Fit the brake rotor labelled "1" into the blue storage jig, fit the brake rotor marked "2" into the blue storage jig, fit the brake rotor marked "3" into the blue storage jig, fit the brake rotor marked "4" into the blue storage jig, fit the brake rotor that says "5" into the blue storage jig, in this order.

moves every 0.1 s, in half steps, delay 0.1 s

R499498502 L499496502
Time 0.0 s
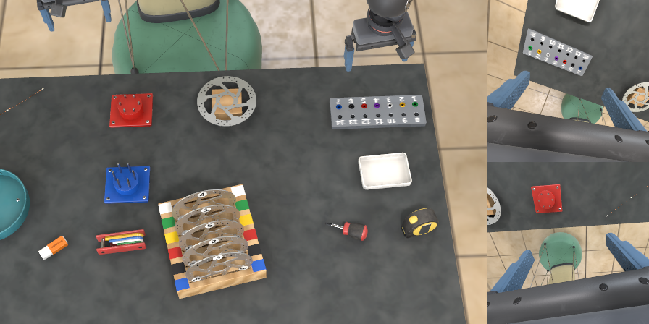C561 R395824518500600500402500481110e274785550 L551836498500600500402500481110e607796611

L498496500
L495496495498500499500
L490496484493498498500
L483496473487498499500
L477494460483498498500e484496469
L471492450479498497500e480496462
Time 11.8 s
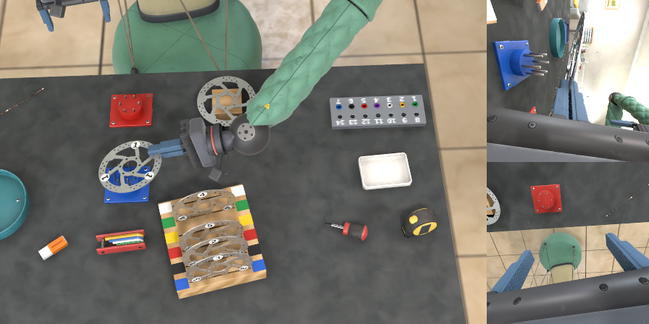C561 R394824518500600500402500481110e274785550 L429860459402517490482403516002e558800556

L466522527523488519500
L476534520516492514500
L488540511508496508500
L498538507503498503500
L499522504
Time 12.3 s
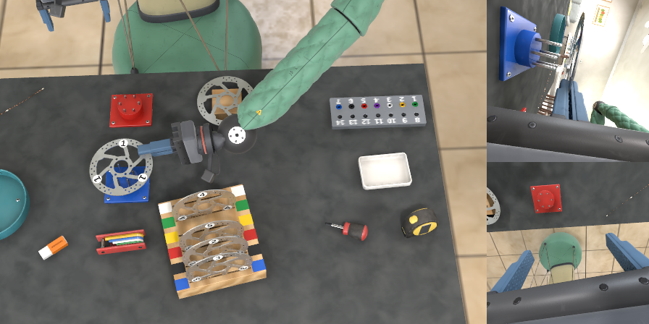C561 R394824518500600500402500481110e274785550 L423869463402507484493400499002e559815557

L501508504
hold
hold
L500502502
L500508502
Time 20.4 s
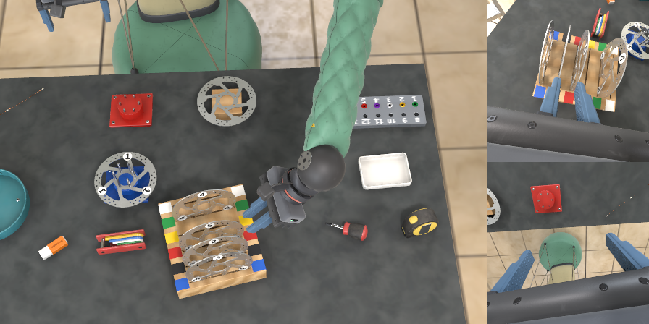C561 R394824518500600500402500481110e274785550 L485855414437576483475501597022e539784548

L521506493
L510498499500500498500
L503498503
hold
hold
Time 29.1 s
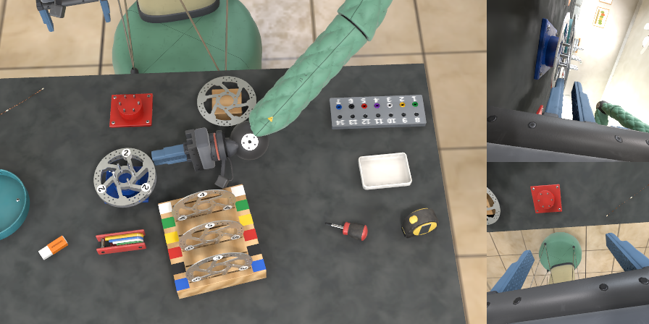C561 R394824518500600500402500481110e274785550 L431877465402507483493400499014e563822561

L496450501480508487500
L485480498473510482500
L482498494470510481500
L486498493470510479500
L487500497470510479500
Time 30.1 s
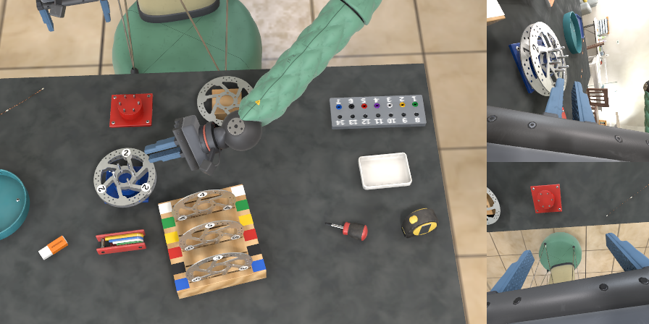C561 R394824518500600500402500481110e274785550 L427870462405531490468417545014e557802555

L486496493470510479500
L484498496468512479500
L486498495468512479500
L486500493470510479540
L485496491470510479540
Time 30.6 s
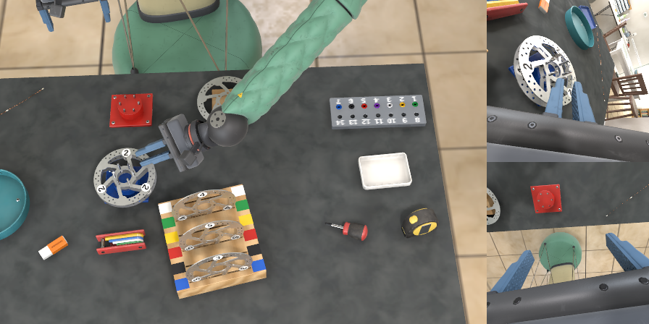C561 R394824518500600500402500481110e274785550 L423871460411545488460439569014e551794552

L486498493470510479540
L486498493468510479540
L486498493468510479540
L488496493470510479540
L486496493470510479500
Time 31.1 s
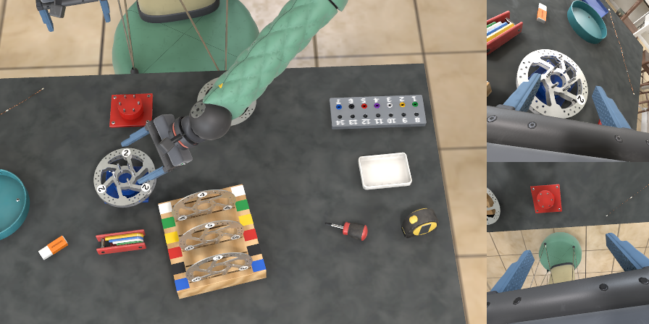C561 R394824518500600500402500481110e274785550 L419871458419556482459468586090e544784550

L488496493470508479500
L488502493473508482500
L490516494480506485500
L496536499487504491500
L498540500
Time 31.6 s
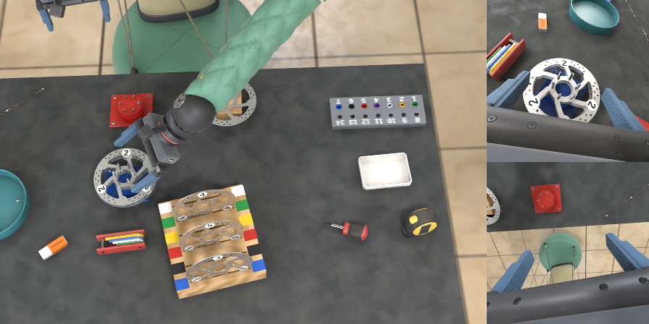C561 R394824518500600500402500481110e274785550 L416872455428564473463497593110e536775548

L502538501498500499500
L502528501
L503518503
hold
L501502504
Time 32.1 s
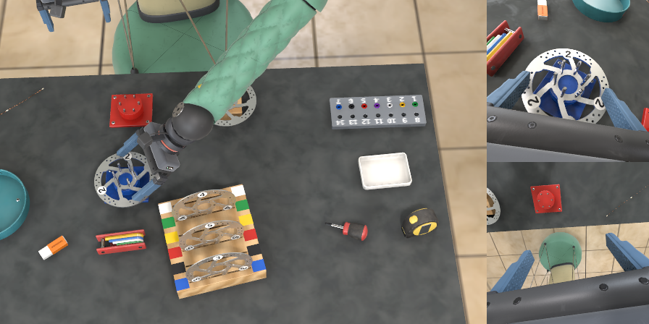C561 R394824518500600500402500481110e274785550 L416881455429564472464500593110e534780546

hold
hold
L500488502
L500472502
L500440502
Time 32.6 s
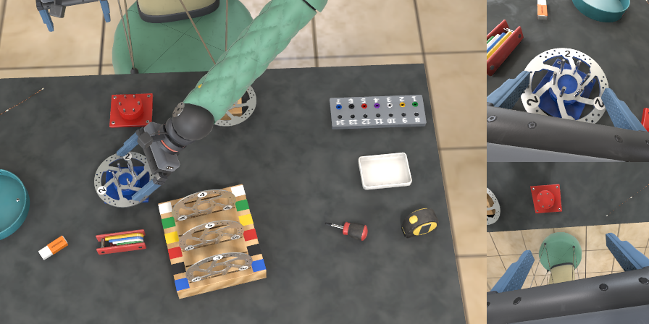C561 R394824518500600500402500481110e274785550 L416881455429564472464500593110e534780546

L504414501500500500460
L518402491500502498460
L538406478500502498460
L564430461501502496460
L582456448501502496460e519518503
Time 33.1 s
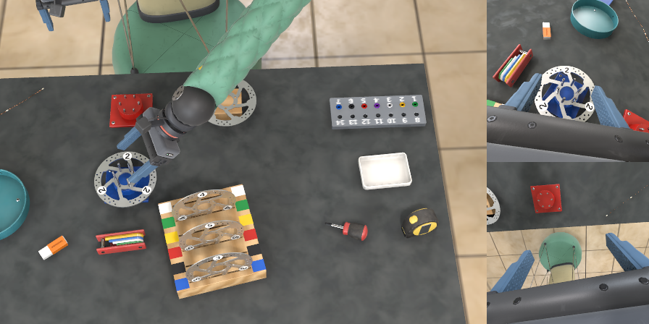C561 R394824518500600500402500481110e274785550 L419862453429565472464501593069e536766550

L590468440500504494460e518532497
L594470439500504494472e513534495
L592470439500504494500e504532493
L594476441500502494500e499536490
L594482439500502494500e490540484
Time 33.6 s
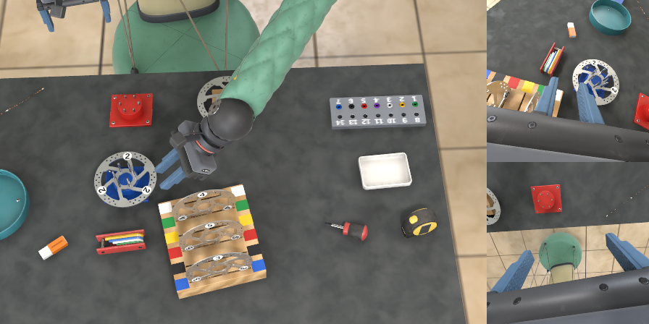C561 R394824517500600500402500481110e274785550 L441853437432569475467502595027e541768553

L594488439499502494500
L596498438499504494500
L596504438500504494500
L594512439500502494500
L590514442500502494500
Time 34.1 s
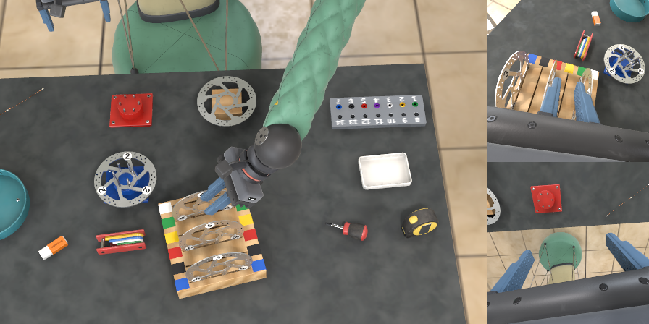C561 R394824518500600500402500481110e274785550 L465852421435572478471503596022e541776550

L586516447499502494500
L578514451499502494500
L562510461499502494500
L547506474
L531502486499500496500
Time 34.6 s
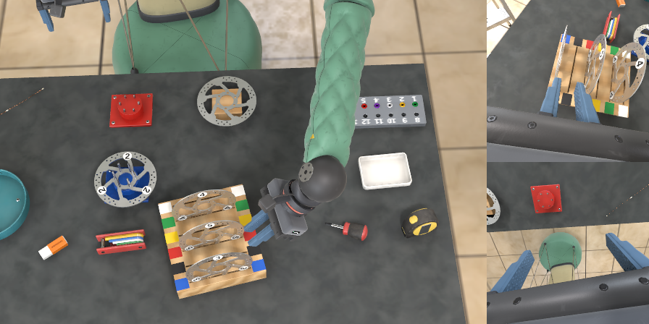C561 R394824518500600500402500481110e274785550 L486856407438576479473504596022e532790544

L521502495
L508498500
L503498503500500500500
L501496506
hold
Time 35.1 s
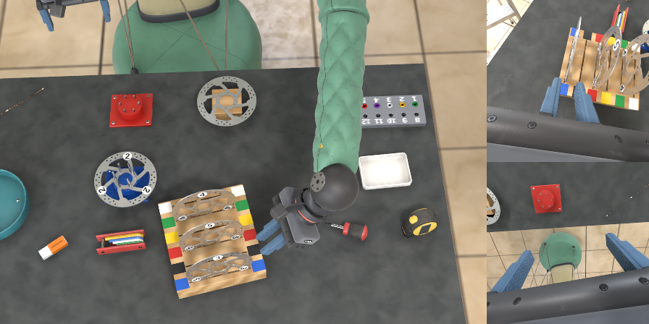C561 R394824518500600500402500481110e274785550 L491857403439577480473505596022e527795542

hold
L495502505
L486512503
L473526501
L467536500502500500500
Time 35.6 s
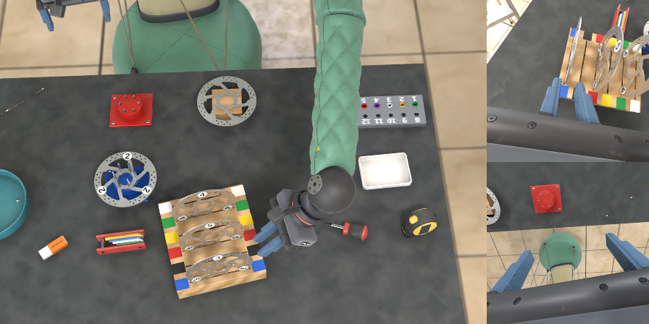C561 R394824518500600500402500481110e274785550 L489859403439577480473504596022e526796541

L467536500
L476528502
L484518508500500502500
L489508513
hold
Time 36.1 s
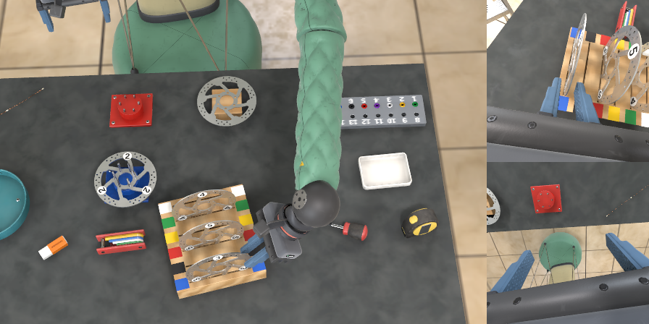C561 R394824518500600500402500481110e274785550 L482867400438576481474503596022e516805538

L500496515
hold
L500496515500500500478
hold
hold
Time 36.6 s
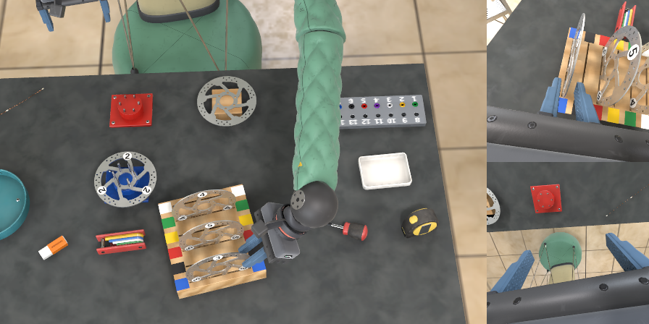C561 R394824518500600500402500481110e274785550 L482868401438576481474503596022e516805538

hold
L499496513
hold
L500496515
hold
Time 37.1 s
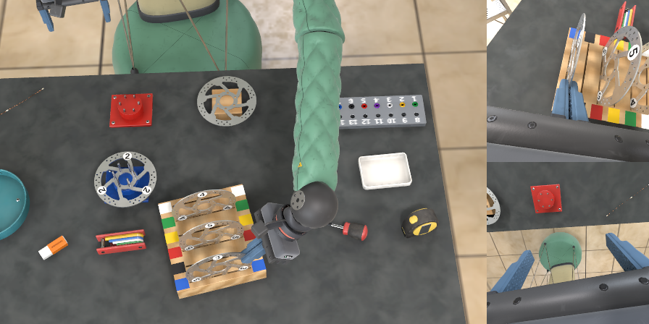C561 R394824518500600500402500481110e274785550 L482868401438576481474503597002e515806538

L502496514500500500500
hold
L500496515
hold
hold
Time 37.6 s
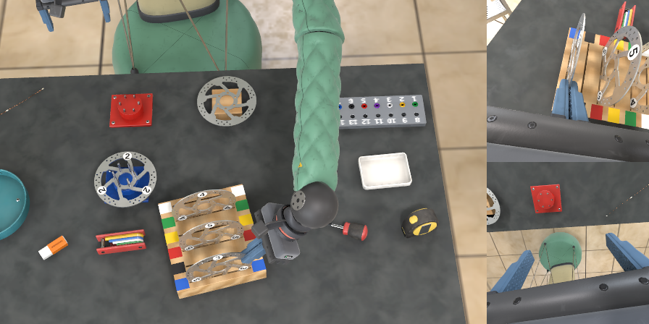C561 R394824518500600500402500481110e274785550 L482868401438576481474503597002e515806538

hold
hold
L472500526502506500500
L501466510500500498500
L510432506
L517404504498496500500
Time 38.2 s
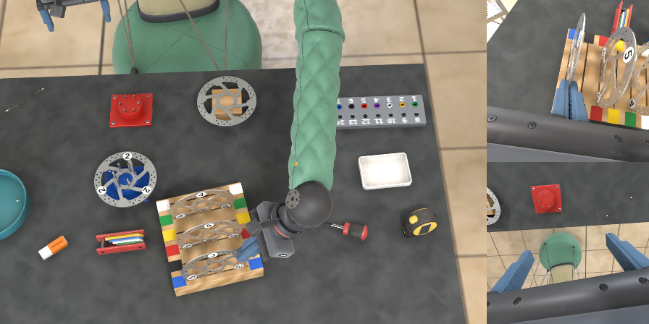C561 R394824518500600500402500481110e274785550 L480866401439577483476502597002e515804538

L499398511
L503390514
L502386514
L498392517
L486412526506496507500
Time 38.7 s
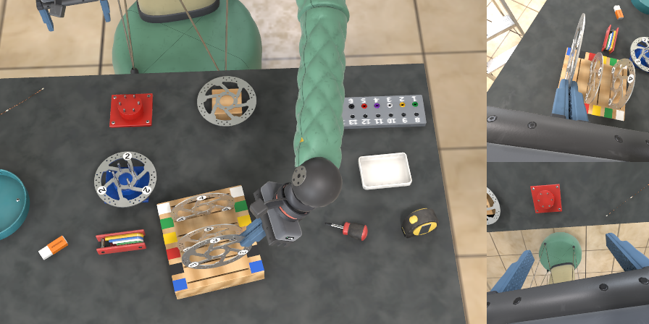C561 R394824518500600500402500481110e274785550 L482841400439577481474503596002e516791539

L478432536514490513500
L471472547523488517500
L463502551528486520500
L458524552529486524500
L458522552529484524500
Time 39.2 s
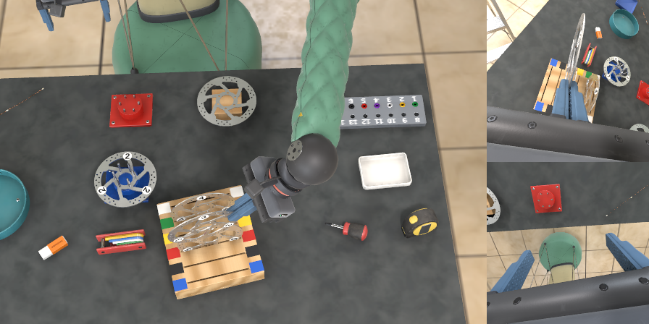C561 R394824518500600500402500481110e274785550 L475829408433573487467486593002e525781543

L458522554529484524500
L456520555531486523500
L456522555529486524500
L456522555529486524500
L458522554529486524500
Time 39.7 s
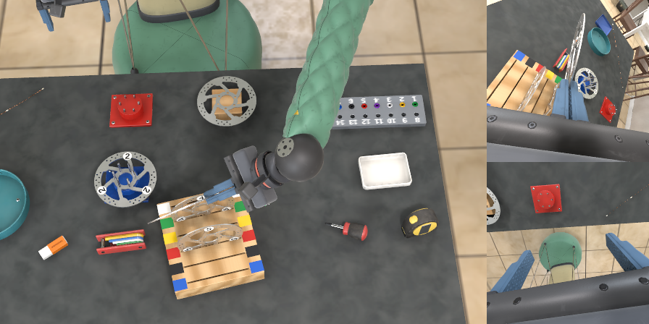C561 R394824518500600500402500481110e274785550 L464836421421560494460456580002e538783547

L456522555531486523500
L456524555531484523500
L454520555529486524500e515534502
L456518555529486524500e511526501
L454518555531486523500
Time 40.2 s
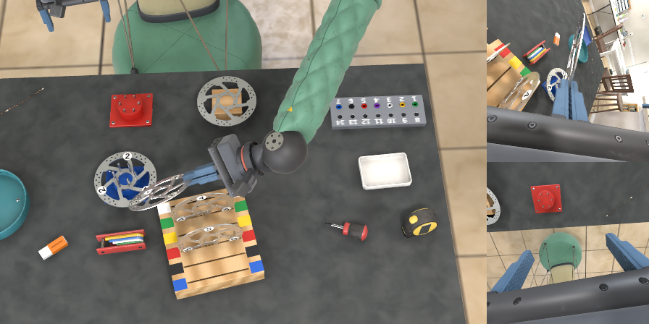C561 R394824518500600500402500481110e274785550 L452842434411545496462429559002e548787552

L456520555531484523500
L456520555529486524500
L454520555529486524500
L456516553528486522500
L454518555528486522500
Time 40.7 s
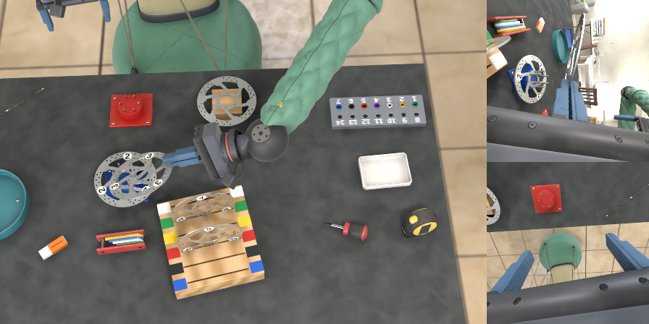C561 R394824518500600500402500481110e274785550 L440848447404527493472410533002e556794555

L454516555529486524500
L454522555529486524500
L456530553528486522500
L469550539521490517500
L480570526513494511500
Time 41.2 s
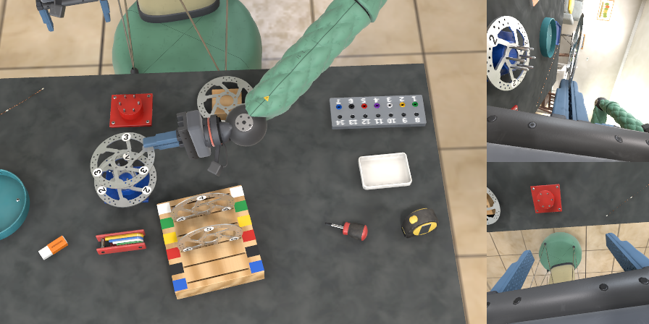C561 R394824518500600500402500481110e274785550 L428854461402511486488401505002e562807559

L493570512
L497556505500498502500
L500538502
L501522504
hold
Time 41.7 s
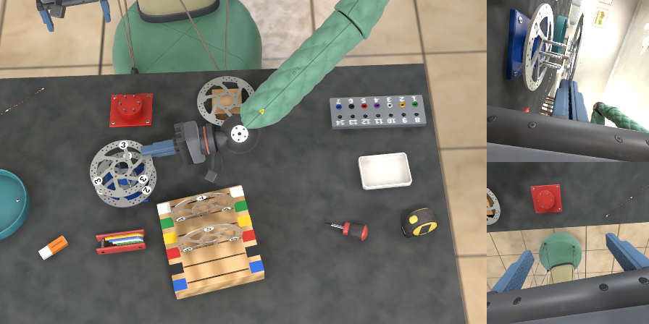C561 R394824517500600500402500481110e274785550 L425870464402508483493400498002e561821559

L501500504
hold
hold
L502502501
L502506501500502502500
